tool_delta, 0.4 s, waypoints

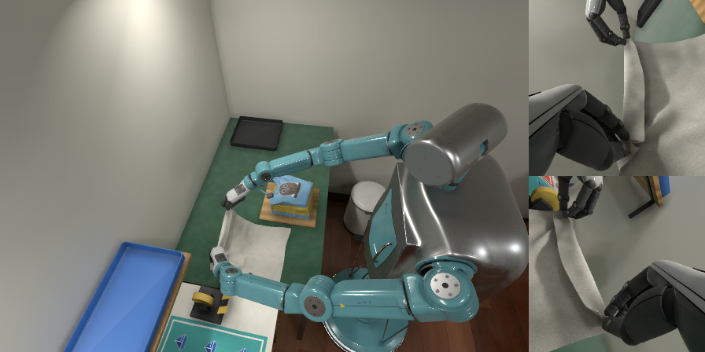R -200 1041 664, -41 91 3, -78 -33 -53, 0, tips 16 41 123, 20 56 125, 4 55 124. L -242 1064 430, -38 92 13, 30 25 -92, 0, tips 15 -42 122, 21 -56 125, 4 -55 124. Base. Camera 1195, -4 78 62, 100 5 0

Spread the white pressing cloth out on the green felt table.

R518480472508506500500t501511496i500491497m500498499 L526512476495509501500t502491497i499507498m500503499 B500500500
